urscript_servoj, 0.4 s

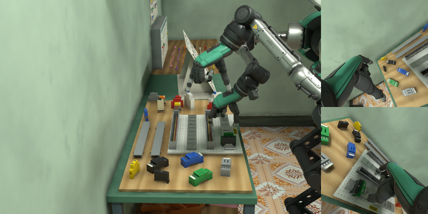R joints 96 15 -98 112 50 -98 97, 433 32 100, 1 -17 -99, 100 -6 2, 43, tips 14 7 124, 15 86 125, 6 43 71, -10 41 61, -22 39 56. L joints 84 61 -46 118 69 -97 46, 494 235 306, 0 0 -100, -100 0 0, 72, tips 15 12 123, 16 -106 124, 6 -44 74, -10 -40 66, -22 -39 60. Torso joints 232. Base. Camera 529 1253 664, 9 -92 -38, -100 -8 -5
servoj([1.6838, 0.2652, -1.7150, 1.9574, 0.8652, -1.7162, 1.6966]) # right
rq_move(140) # right
set_thumb([0.014, 0.007, 0.124]) # right
set_index([0.015, 0.086, 0.125]) # right
set_middle([0.006, 0.043, 0.071]) # right
set_ring([-0.010, 0.041, 0.061]) # right
set_little([-0.022, 0.039, 0.056]) # right
servoj([1.4582, 1.0638, -0.8045, 2.0533, 1.1957, -1.6952, 0.8061]) # left
rq_move(64) # left
set_thumb([0.015, 0.012, 0.123]) # left
set_index([0.016, -0.106, 0.124]) # left
set_middle([0.006, -0.044, 0.074]) # left
set_ring([-0.010, -0.040, 0.066]) # left
set_little([-0.022, -0.039, 0.060]) # left
set_torso([0.232])
set_base([0.000, 0.000, 0.0000])

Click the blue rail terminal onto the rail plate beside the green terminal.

servoj([1.6506, 0.4321, -1.6626, 1.8254, 0.8465, -1.6439, 1.7965]) # right
set_thumb([0.015, 0.007, 0.124]) # right
set_middle([0.006, 0.044, 0.074]) # right
set_ring([-0.010, 0.040, 0.065]) # right
set_little([-0.021, 0.039, 0.059]) # right
servoj([1.4614, 1.0636, -0.8025, 2.0542, 1.1975, -1.6985, 0.8064]) # left
rq_move(65) # left
set_middle([0.006, -0.044, 0.075]) # left
set_ring([-0.011, -0.040, 0.067]) # left
set_little([-0.021, -0.039, 0.060]) # left
set_torso([0.231])
set_base([0.000, 0.000, -0.0001])
